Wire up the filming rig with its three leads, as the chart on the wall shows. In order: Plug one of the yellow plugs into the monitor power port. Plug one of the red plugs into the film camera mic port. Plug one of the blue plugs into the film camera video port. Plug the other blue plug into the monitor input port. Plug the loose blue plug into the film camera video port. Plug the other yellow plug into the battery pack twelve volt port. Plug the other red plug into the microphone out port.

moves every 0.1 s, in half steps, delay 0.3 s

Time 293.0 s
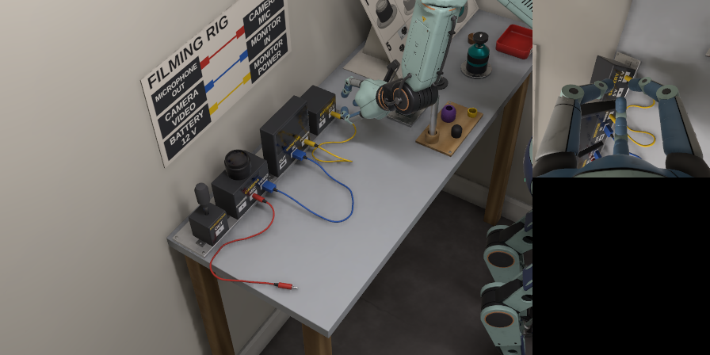C547 R524800587454564562537577449025t500479646i518510646m482510646e580677549

R500500500500502500500
hold
hold
R500500500 B500501500
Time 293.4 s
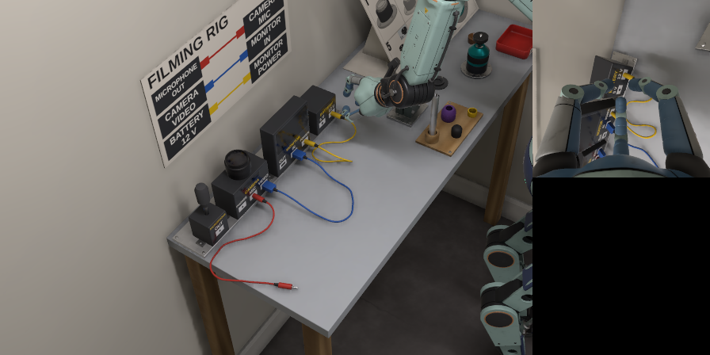C547 R524799587455564562537577448025t500479646i518510646m482510646e581677549

B502504500
B504508500
B505512500
B506515500
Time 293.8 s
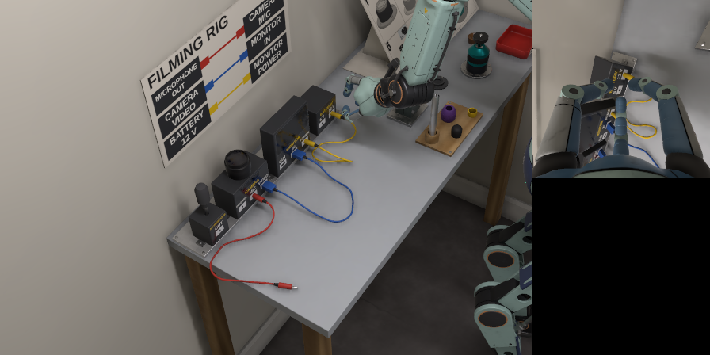C547 R523799586455564562537577447025t500479646i518510646m482510646e580677548

B508519500
B510522500
B512526500
B513529499
